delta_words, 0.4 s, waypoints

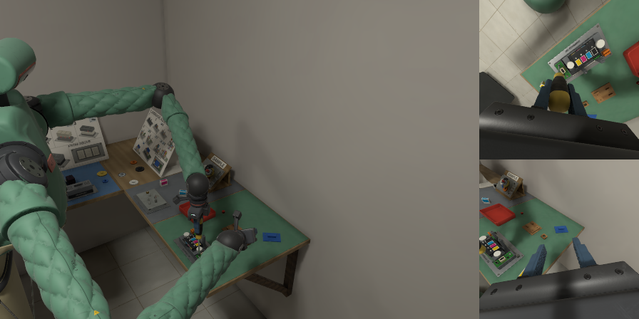R 67 920 1074, 31 47 82, 92 -35 -15, 52. L -125 982 1170, 0 100 1, 24 -1 97, 29. Base. Camera 1177, 2 49 87, 100 -4 0

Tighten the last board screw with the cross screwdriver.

R right 0 tipaway 0 L up 4 ccw 13 close 29 B500500501
